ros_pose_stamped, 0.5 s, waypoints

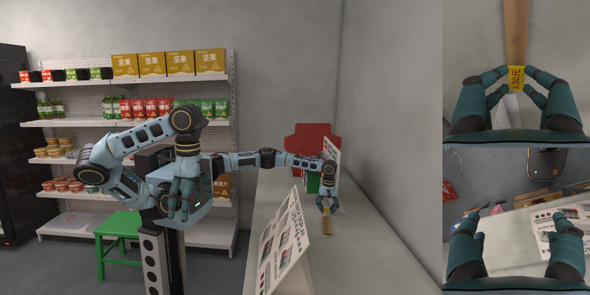R 303 -365 397, 0 0 -100, 0 100 0, 112, tips 19 -66 131, 19 66 131, -19 66 131, -19 -66 131. L 604 398 57, 0 0 -100, -99 -10 0, 23, tips 19 19 131, 19 -19 131, -19 -20 131, -19 19 131. Base. Camera 638 -891 701, -41 88 -25, 91 42 -4
right_pose: {position: {x: 0.3030, y: -0.3655, z: 0.3968}, orientation: {x: 0.000, y: -1.000, z: 0.000, w: 0.001}}
right_gripper: {position: 0.1117}
right_thumb: {thumb_x: 0.0186, thumb_y: -0.0659, thumb_z: 0.1312}
right_index: {index_x: 0.0186, index_y: 0.0657, index_z: 0.1312}
right_middle: {middle_x: -0.0186, middle_y: 0.0657, middle_z: 0.1312}
right_ring: {ring_x: -0.0186, ring_y: -0.0657, ring_z: 0.1312}
left_pose: {position: {x: 0.6035, y: 0.3975, z: 0.0566}, orientation: {x: -0.742, y: 0.671, z: -0.001, w: 0.001}}
left_gripper: {position: 0.0226}
left_thumb: {thumb_x: 0.0189, thumb_y: 0.0194, thumb_z: 0.1305}
left_index: {index_x: 0.0186, index_y: -0.0194, index_z: 0.1311}
left_middle: {middle_x: -0.0186, middle_y: -0.0197, middle_z: 0.1308}
left_ring: {ring_x: -0.0186, ring_y: 0.0193, ring_z: 0.1307}
base: {forward: 0.0000, left: 0.0000, turn_left: 0.000}

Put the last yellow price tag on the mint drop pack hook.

right_pose: {position: {x: 0.3026, y: -0.3653, z: 0.3969}, orientation: {x: 0.000, y: -1.000, z: 0.000, w: 0.001}}
left_pose: {position: {x: 0.5879, y: 0.3562, z: 0.1422}, orientation: {x: -0.716, y: 0.642, z: -0.180, w: 0.206}}
left_gripper: {position: 0.0078}
left_thumb: {thumb_x: 0.0189, thumb_y: 0.0089, thumb_z: 0.1272}
left_index: {index_x: 0.0186, index_y: -0.0025, index_z: 0.1253}
left_middle: {middle_x: -0.0186, middle_y: -0.0041, middle_z: 0.1254}
left_ring: {ring_x: -0.0186, ring_y: 0.0046, ring_z: 0.1253}
